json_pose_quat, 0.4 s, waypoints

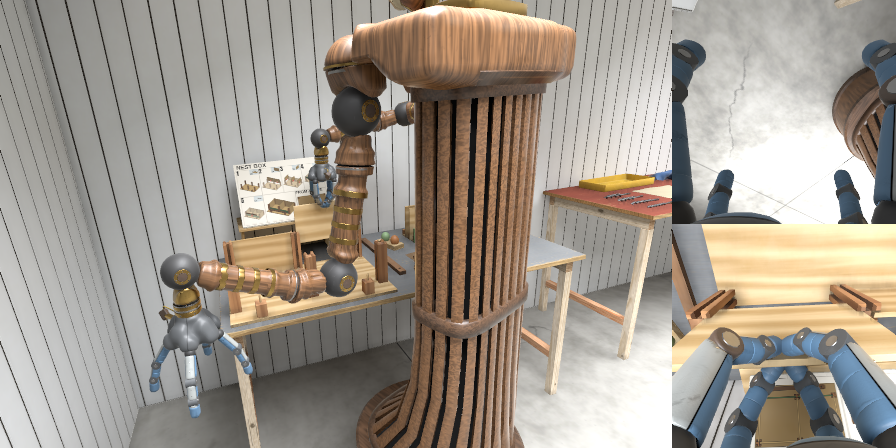R 628 -20 287, 2 1 -100, 93 37 2, 8, tips 0 -14 176, 12 -3 175, -2 14 177, -14 3 176. L 160 721 78, 0 0 -100, 89 -45 0, 195, tips 0 110 179, 110 0 179, 0 -110 179, -110 0 179. Base. Camera -666 903 683, 76 -58 -30, -62 -78 -7
{"right": {"position": [0.628, -0.020, 0.287], "rotation": [0.003, 0.562, 0.827, 0.010], "gripper": 0.008, "thumb": [0.000, -0.014, 0.176], "index": [0.012, -0.003, 0.175], "middle": [-0.002, 0.014, 0.177], "ring": [-0.014, 0.003, 0.176]}, "left": {"position": [0.160, 0.721, 0.078], "rotation": [0.001, -0.852, -0.523, 0.000], "gripper": 0.195, "thumb": [0.000, 0.110, 0.179], "index": [0.110, 0.000, 0.179], "middle": [0.000, -0.110, 0.179], "ring": [-0.110, 0.000, 0.179]}, "base": [0.000, 0.000, 0.000]}

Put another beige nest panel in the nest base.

{"right": {"position": [0.628, -0.020, 0.277], "gripper": 0.000, "thumb": [-0.007, 0.014, 0.154], "index": [-0.018, 0.020, 0.151], "middle": [0.018, -0.026, 0.142], "ring": [0.022, -0.019, 0.145]}}
